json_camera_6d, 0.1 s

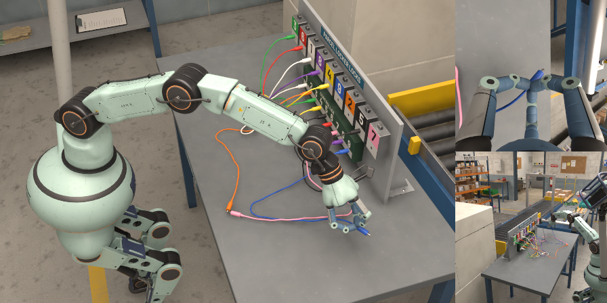R 329 191 1414, 47 84 27, -31 44 -84, 1, tips 0 -9 132, 5 3 129, -8 6 133. Base. Camera 2088, -6 -72 -70
{"arm": {"position": [0.329, 0.191, 1.414], "rotation": [0.827, -0.312, -0.468, -0.311, 0.440, -0.842], "gripper": 0.001, "thumb": [0.000, -0.009, 0.132], "index": [0.005, 0.003, 0.129], "middle": [-0.008, 0.006, 0.133]}, "base": [0.000, 0.000, 0.000]}

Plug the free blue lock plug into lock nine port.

{"arm": {"position": [0.329, 0.191, 1.414], "rotation": [0.826, -0.312, -0.469, -0.311, 0.440, -0.842], "gripper": 0.000, "thumb": [0.000, -0.001, 0.127], "index": [-0.002, -0.001, 0.124], "middle": [0.003, -0.002, 0.123]}, "base": [0.000, 0.000, 0.000]}
